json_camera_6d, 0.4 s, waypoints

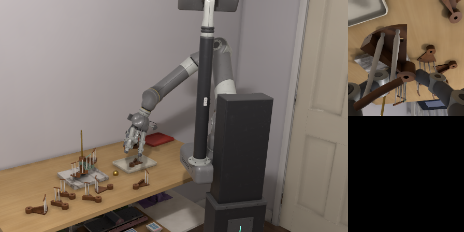R -234 147 1889, -46 88 8, 35 27 -90, 23, tips 0 -24 175, 30 122 159, 0 22 177, -30 99 175. Base. Camera 873, 4 -96 -29
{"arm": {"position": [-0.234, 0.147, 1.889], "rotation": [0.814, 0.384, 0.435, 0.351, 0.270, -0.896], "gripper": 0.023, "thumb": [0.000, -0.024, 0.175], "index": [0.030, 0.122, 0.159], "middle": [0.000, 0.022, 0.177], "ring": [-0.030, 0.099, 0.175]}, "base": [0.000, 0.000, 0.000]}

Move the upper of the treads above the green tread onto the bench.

{"arm": {"position": [-0.115, 0.247, 1.930], "rotation": [0.683, 0.297, 0.667, 0.626, 0.232, -0.744], "gripper": 0.008, "thumb": [0.000, -0.002, 0.166], "index": [0.030, 0.126, 0.155], "middle": [0.000, -0.011, 0.161], "ring": [-0.030, 0.099, 0.175]}, "base": [0.000, 0.000, 0.000]}
